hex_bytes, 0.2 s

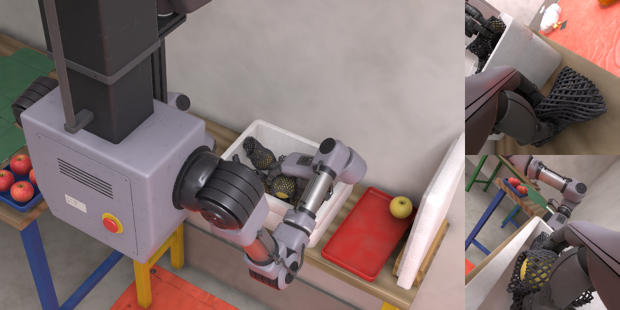R 179 1259 1213, -23 95 22, -85 -31 42, 61, tips 15 7 125, 24 84 126, 5 82 126, -12 43 55, -28 40 51. L -45 1349 1381, 16 97 20, -79 0 61, 13, tips 15 -32 125, 22 -61 126, 5 -60 126, -11 -40 66, -27 -38 59. Base. Camera 1376, 2 69 73, 100 -3 0

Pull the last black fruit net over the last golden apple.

8607B390F800800800857800800800800800800800800800800800800800800800800800800800800800F7580D7AE7E78088337F58008377E78008007E58008007E5800800800
